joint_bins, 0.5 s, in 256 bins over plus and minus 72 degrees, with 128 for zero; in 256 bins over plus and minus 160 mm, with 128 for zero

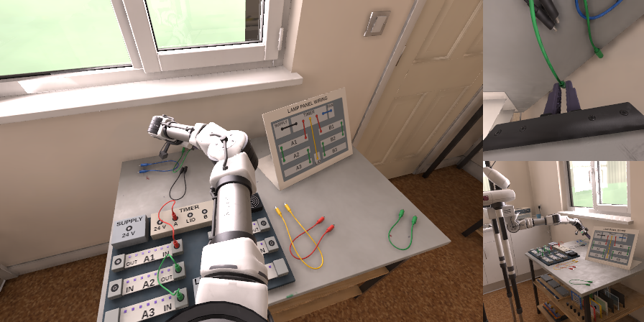R joints 22 92 -111 59 63 -71 -87, 988 -30 81, 44 -44 -78, 71 70 0, 11. Torso joints 602. Base. Camera 249 -23 668, 70 -20 -69, -28 -96 0

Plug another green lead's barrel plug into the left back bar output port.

124 133 152 110 168 98 132 0 128 128 128 128
